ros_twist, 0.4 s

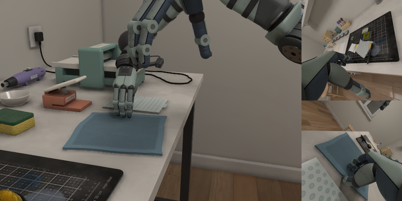R 457 -410 15, 9 13 -99, 57 80 16, 23, tips 13 22 105, 18 58 105, 3 58 105, -10 58 102. L 558 -70 221, 0 0 -100, -100 0 0, 81, tips 13 10 103, 18 -89 104, 3 -89 105, -11 -90 102. Camera 747 209 275, -47 -82 -32, -87 49 1

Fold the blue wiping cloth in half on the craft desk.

right_twist: {linear: {x: 0.007, y: 0.008, z: 0.007}, angular: {x: -0.54, y: 0.40, z: 0.00}}
right_gripper: {position: 0.014}
right_thumb: {thumb_x: 0.001, thumb_y: 0.024, thumb_z: -0.006}
right_index: {index_x: 0.000, index_y: -0.012, index_z: -0.003}
right_middle: {middle_x: 0.000, middle_y: -0.005, middle_z: 0.000}
right_ring: {ring_x: 0.000, ring_y: -0.016, ring_z: 0.000}
left_twist: {linear: {x: 0.000, y: 0.001, z: 0.000}, angular: {x: 0.00, y: 0.00, z: 0.00}}
left_gripper: {position: 0.081}
left_thumb: {thumb_x: 0.000, thumb_y: 0.000, thumb_z: 0.000}
left_index: {index_x: 0.000, index_y: 0.000, index_z: 0.000}
left_middle: {middle_x: 0.000, middle_y: 0.000, middle_z: 0.000}
left_ring: {ring_x: 0.000, ring_y: 0.000, ring_z: 0.000}
